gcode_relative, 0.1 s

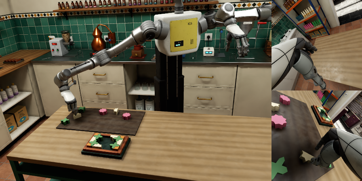R 141 -831 902, 1 0 -100, 98 21 1, 15, tips 15 28 135, 16 74 135, 7 46 80, -11 44 71. L 564 46 1263, 0 0 -100, -100 0 0, 104, tips 9 10 133, 25 -112 135, 6 -113 135, -11 -113 131. Base. Camera 1588 -875 1631, -87 29 -40, 34 94 -7

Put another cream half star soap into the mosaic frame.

T1 G91 G1 X-1.6 Y0.3 Z-0.9
